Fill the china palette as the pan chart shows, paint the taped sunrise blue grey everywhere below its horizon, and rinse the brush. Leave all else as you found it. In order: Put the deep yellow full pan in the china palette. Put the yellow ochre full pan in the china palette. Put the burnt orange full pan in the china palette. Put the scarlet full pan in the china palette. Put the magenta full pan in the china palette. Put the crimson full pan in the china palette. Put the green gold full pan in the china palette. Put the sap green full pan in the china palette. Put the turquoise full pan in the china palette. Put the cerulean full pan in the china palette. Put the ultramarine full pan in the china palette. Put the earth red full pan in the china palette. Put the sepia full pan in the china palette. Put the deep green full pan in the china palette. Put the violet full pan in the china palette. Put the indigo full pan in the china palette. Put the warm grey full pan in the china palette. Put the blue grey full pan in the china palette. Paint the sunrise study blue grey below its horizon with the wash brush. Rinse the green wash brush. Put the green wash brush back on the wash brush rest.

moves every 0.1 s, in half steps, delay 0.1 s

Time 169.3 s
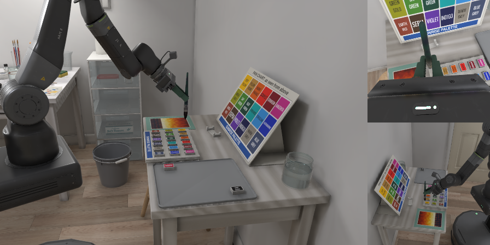C522 R508586512573569500499500400013e424472479

R570482419500508500500
R570482419500508500500
R570482419498510500500
R569482421498510498500
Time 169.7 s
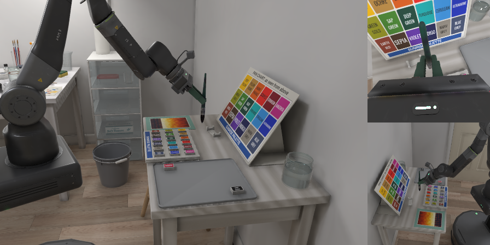C522 R524582495572569495493501400013e429473472

R569482421500508498500
R570482419500508500500
R570482419500510500500
R569482421500510500500
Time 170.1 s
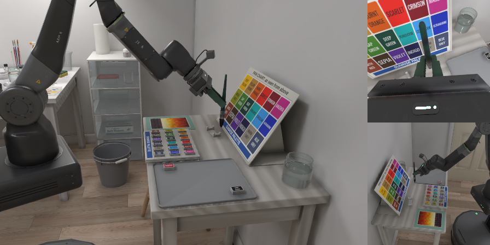C522 R539579478572569491486500401013e435475466

R569480421500508498500
R569482421498508498500
R570482419498510500500
R569484421500510500500
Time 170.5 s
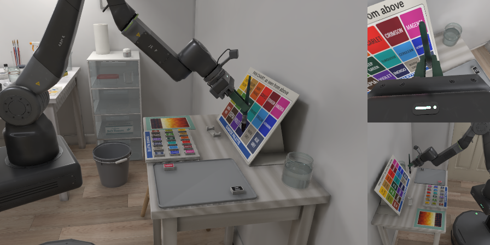C522 R555576461572568486480500402013e443480463

R569486421500510500500
R569488421498510500500
R567492422498508500500
R562494428500508500500
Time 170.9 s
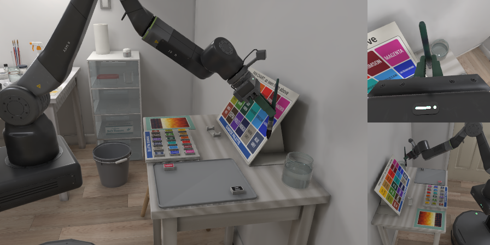C522 R570574443570569481474500404013e452486459

R548496446500506500500
R529496466
R512496486498502498500
R501496496
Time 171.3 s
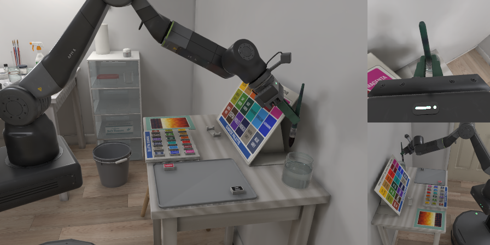C522 R579573433569569479471500404013e458491456

hold
hold
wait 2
R496496501
R494494501
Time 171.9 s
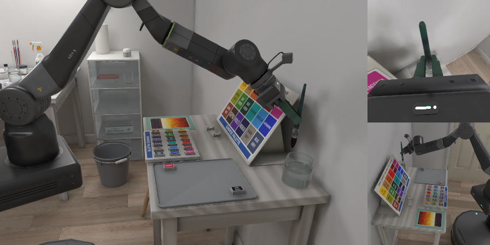C522 R579573433570568478470500405013e457491456

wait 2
R498498502
hold
R502498500
R513500496
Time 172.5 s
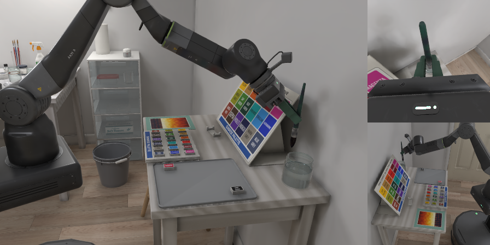C522 R579573433570568478470500405013e457491456

R523510493
R525540493
R521570495
R511586495
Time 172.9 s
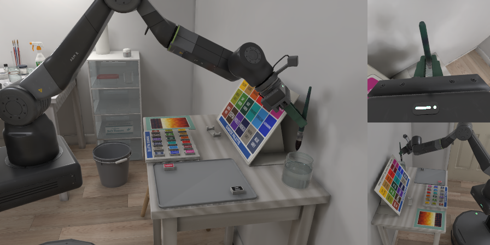C522 R584579432570568478470500405013e464498456

R502582498
R498562502
R500536502
R510514497
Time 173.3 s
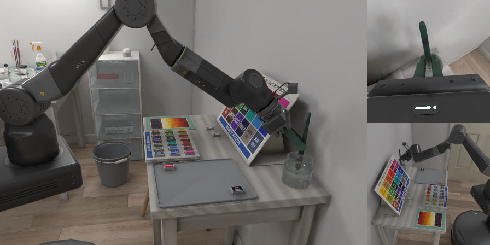C522 R585595431570568478470500405013e469504454

R513502492
R492500487
R471496488500500500500
R469494508
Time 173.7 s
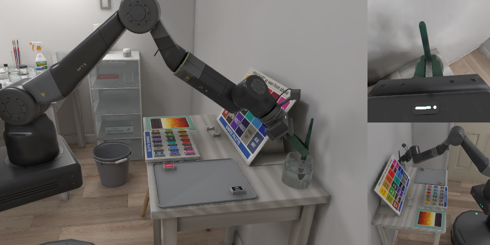C522 R586596429570568478470500405013e469504453

R482496528
R506498531
R524500517
R525500491
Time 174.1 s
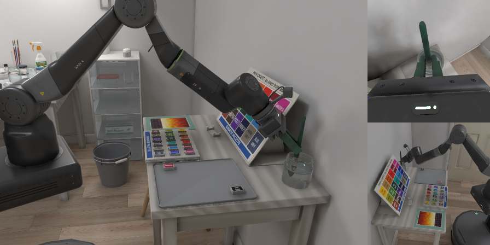C522 R584596433570569478470500405013e469505455

R514496474
R488496470
R470496486
R468496510
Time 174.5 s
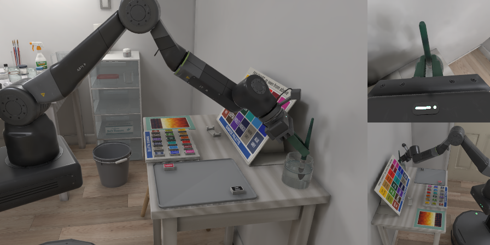C522 R586596429570568478470500405013e469504453

R482498528
R506498529
R524498515
R525498493
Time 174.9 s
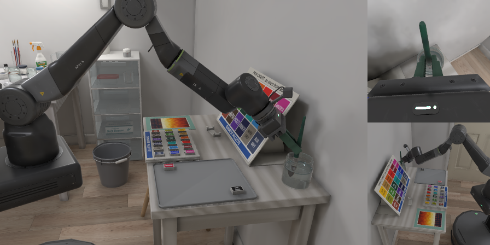C522 R584596433570569478470500405013e469505455

R513498476
R488498470
R470496484
R468494510
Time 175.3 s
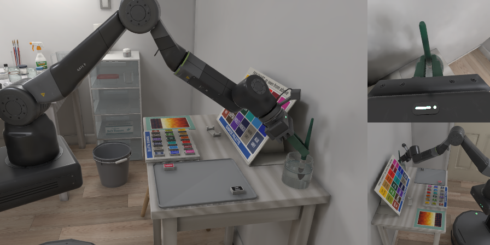C522 R586596429570568478470500405013e469504453

R482498528
R506498531
R524500515
R525500491
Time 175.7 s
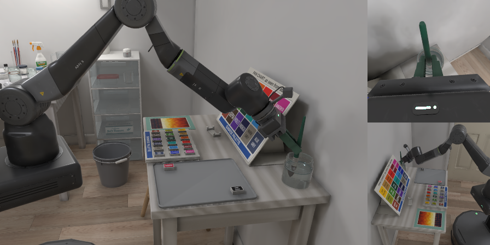C522 R584596434570569478470500405013e469505455

R514498474
R488496472
R470494486
R468494510
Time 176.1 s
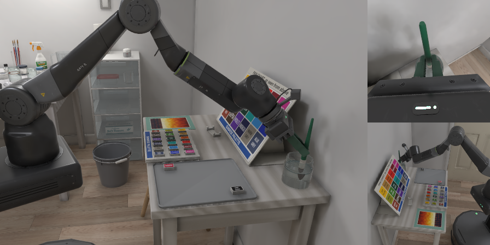C522 R586596429570568478470500405013e469504453

R482498526
R506498529
R520490517
R512462498
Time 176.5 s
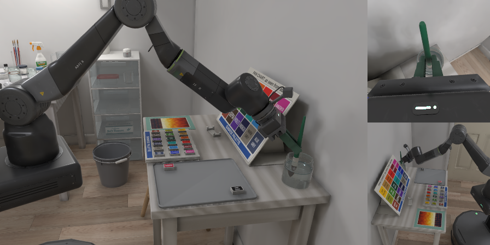C522 R584596433570569478470500405013e469504455

R498430484
R492406485
R493408495
R496428501
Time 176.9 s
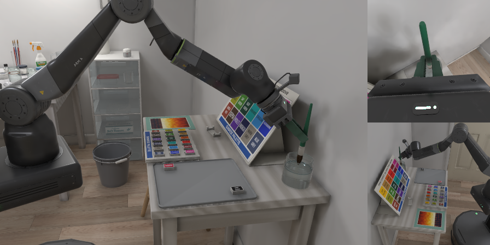C522 R585581431570568479470500405013e463497455

R498454502
hold
R498492500
hold
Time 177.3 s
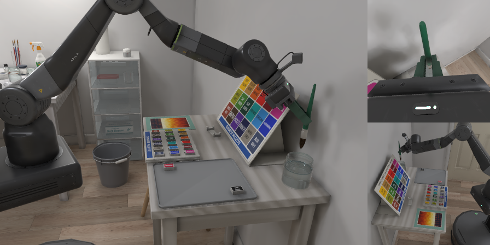C522 R585573431570569478470500405013e461495456

hold
R489498509501504504500
R479498521505506511500
R462498539509510519500
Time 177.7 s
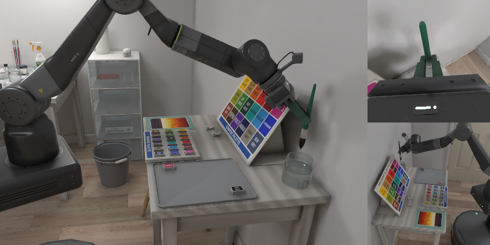C522 R584573432568570478468500405013e461494457

R451502552513516526500
R444504559514518530500
R445506563516518532500
R445508563516518530500
